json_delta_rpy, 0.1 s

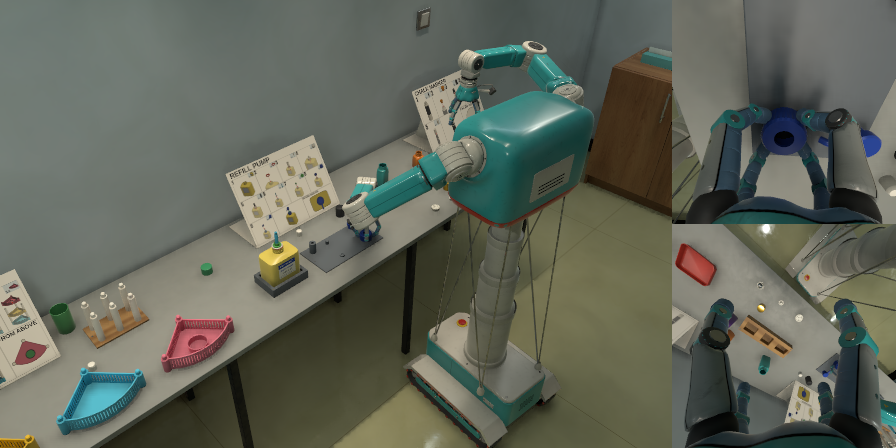R 360 -133 382, 0 1 -100, 0 100 1, 126, tips 0 -73 123, 72 0 123, 0 72 123, -72 0 123. L 392 315 26, 0 1 -100, 57 82 1, 41, tips 0 27 123, 27 0 123, 0 -28 122, -28 0 122. Base. Camera -981 1430 1396, 65 -47 -60, -60 -80 -3

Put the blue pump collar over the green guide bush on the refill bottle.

{"left": {"position": {"x": -0.3, "y": 5.0, "z": 13.1}, "rotation": {"roll": 0.0, "pitch": 0.0, "yaw": 3.0}, "grip": 0.21}}
